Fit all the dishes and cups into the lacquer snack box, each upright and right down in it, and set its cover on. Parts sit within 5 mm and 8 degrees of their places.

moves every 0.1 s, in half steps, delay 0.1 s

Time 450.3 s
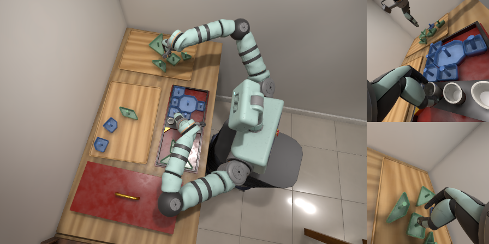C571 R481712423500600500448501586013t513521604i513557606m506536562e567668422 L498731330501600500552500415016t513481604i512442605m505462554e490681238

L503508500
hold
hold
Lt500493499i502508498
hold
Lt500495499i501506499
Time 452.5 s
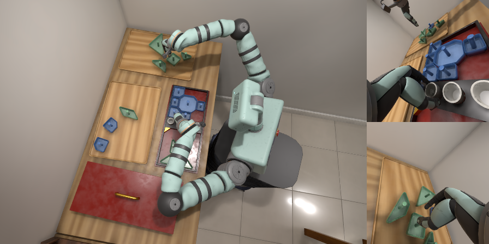C571 R481712423500600500448500586013t513521604i513557606m506536562e567668422 L497729330501600500553500415020t513485604i513440606m505463562e491680238

L452472511500476500500t500496500
L425488516498464501500t500496500
L409496522498458501500i500504499
L401498522500454503500t501494499i501508498m500500498
L399498522500454503500t500499500i500499500m500500501
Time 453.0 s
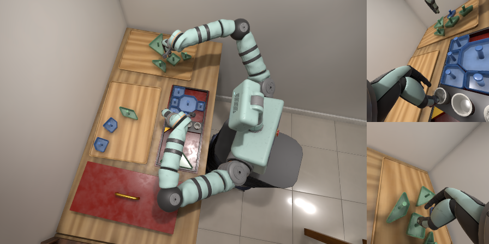C571 R481712423500600500448500586013t513521604i513557606m506536562e567668422 L479725335502600500576499435013t513480604i513444605m505463562e489678246

L400496524500452503500m500500501e489496556
L401498522500452503500i499496501e490498563
L399498522500452503500e491502570
L399498522500452503500
L401498522501454504500
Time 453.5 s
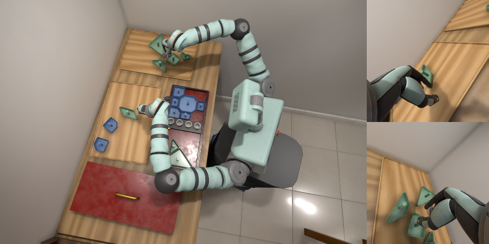C571 R481712423500600500448500586013t513521604i513557606m506536562e567668422 L447725342502600499598498479013t513479605i513443605m505463562e487677263

L409502522501458504500
L420506517500464503500
L448508509500474503500
L475510505500486503500
L493504501
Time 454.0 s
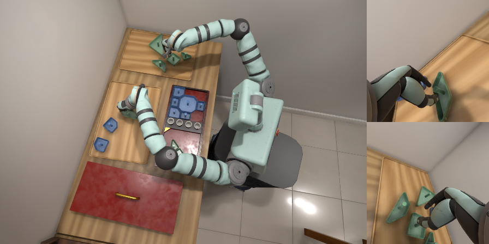C571 R481712424500600500448501586013t513521604i513557606m506536562e568668422 L430726346501600499600499507013t513479605i513443605m505463562e486682280

L500500497
hold
hold
L502506499
L502514499t500499500i500501500
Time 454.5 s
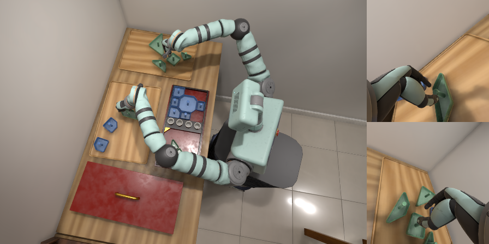C571 R482712423500600500448501586013t513521604i513557606m506536562e568668422 L429727346501600499600500507013t513479605i513443605m505463562e486683280

L503518497t500494499i501505499m500500499
L504520499t500497500i500503500m500501500
L503516497t500495500i500505500
L502510499
L502504499t499496500i500505500
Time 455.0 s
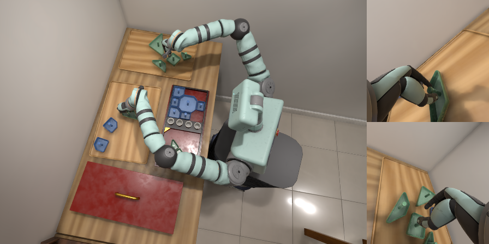C571 R482712423500600500448501586013t513521604i513557606m506536562e568668422 L429733346500600499600500507006t513474604i513447605m505464562e485685280

Lt500496500i501505500m500499500
Lt500496500i501505500
Lt500498499i500503499
Lt501494498i501506497m500500498
Li501507497m500500497
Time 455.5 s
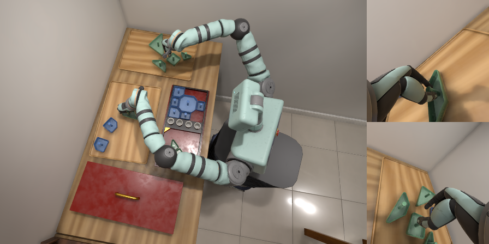C571 R482712423500600500448501586013t513521604i513557606m506536562e568668422 L429734346500600499600500507002t513472604i513451605m506463561e485685280

L503496497t501492498i501507498
L505496496m500500497
hold
Lm500500497
hold
hold
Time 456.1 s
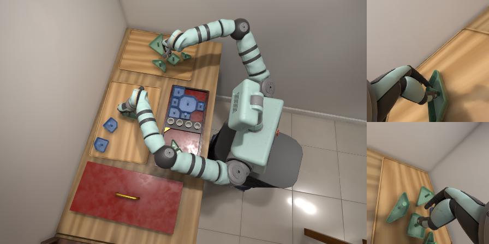C571 R482712423500600500448501586013t513521604i513557606m506536562e568668422 L429734346500600499600500507001t513471604i513451605m506463557e485685279

L502486499t500493498m500500498
L503472497
L508450494501504502500
L515434487501510502500
L534440469500524500500
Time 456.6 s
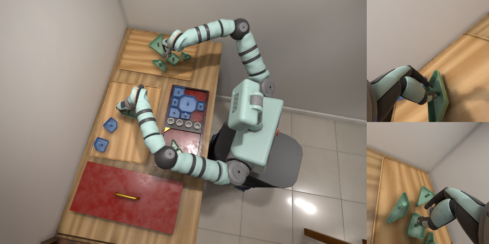C571 R481712424500600500448501586013t513521604i513557606m506536562e568667422 L430724345500600500600500504001t513471604i513451606m506463555e486681277

L550456451500540500500
L563476435500552500500
L572492427499558498500e508504379
L575498424500560497500
L576496426500562497500
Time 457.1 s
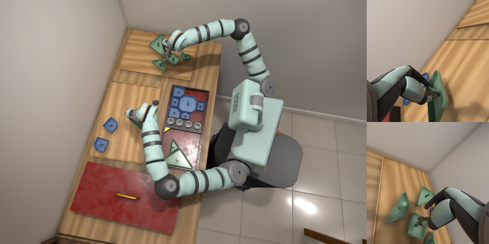C571 R481712423500600500448501586013t513521604i513557606m506536562e568667422 L449719326499600500588501452001t513471604i513451606m506463555e488679245

L576498426499562498500
L576498426499562498500
L575496427500562497500
L575496427500562497500
L573498429500560497500
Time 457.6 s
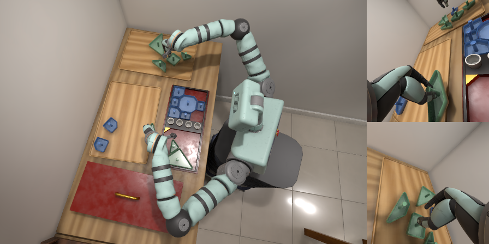C571 R481712423500600500448501586013t513521604i513557606m506536562e567667422 L468719308499600501551501414001t513471604i513451606m506463555e501685217

L568502435499556498500
L551516452497544497500
L533530470499528496500
L517530486500514497500
L506520495
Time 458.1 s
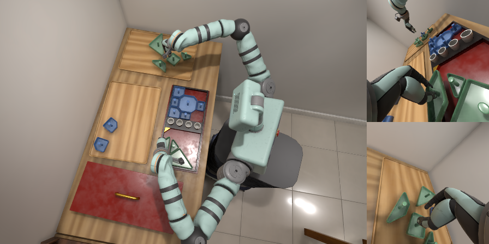C571 R481712423501600500448501586013t513521604i513557606m506536562e567668422 L479725296500600501519501402001t513471604i513451606m506463555e512688206

L504508499
hold
hold
hold
hold
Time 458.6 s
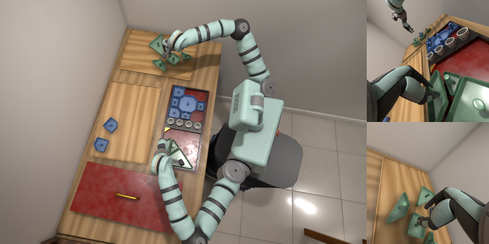C571 R481712423500600500448500586013t513521604i513557606m506536562e567668422 L480726296500600501519501402001t513471604i513451606m506463555e512688206

hold
L501496502
hold
hold
hold
L504500502501500502500
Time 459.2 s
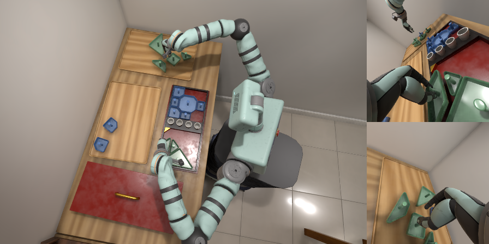C571 R481712423500600500448500586013t513521604i513557606m506536562e567668422 L479726296500600501519501402001t513471604i513451606m506463555e512688206

L507504502504500502500
L506510501t502493498m500500499
L504516499
L503518500
L503518500
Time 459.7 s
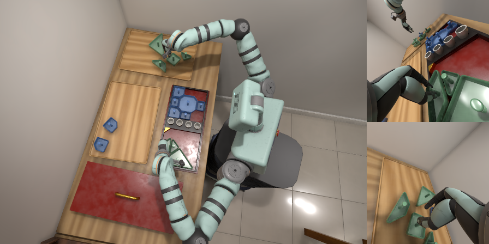C571 R481712423500600500448500586013t513521604i513557606m506536562e567668422 L480730297500600503519502402001t513471604i513451606m506463554e512688205

L502514499
L502508499
L503504500
hold
hold
Lt501495499i501505499
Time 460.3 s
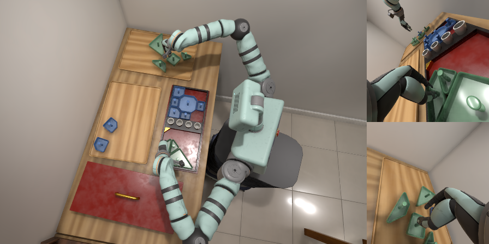C571 R481712423500600500448500586013t513521604i513557606m506536562e567668422 L480733297500600502519502402002t513472605i513451606m506463554e512689205

Lt500498500i500502500
Lt500501500i500499500
Lt500501500
Lt500502500i500498500
Lt500502500i499497500
Lt500506500i499493500m500500501
Lm500500502
Lm500501506
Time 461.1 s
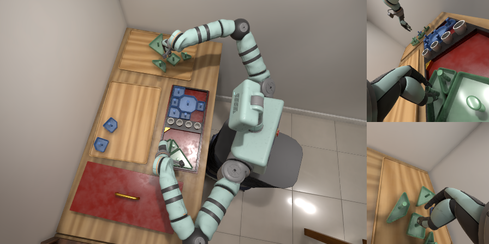C571 R481712423500600500448500586013t513521604i513557606m506536562e567668422 L480733297500600502519502402012t513478605i512444606m506463556e512689205

hold
Lm500500503
Lm500500502
hold
Lm499500502
L503494500
L503486500
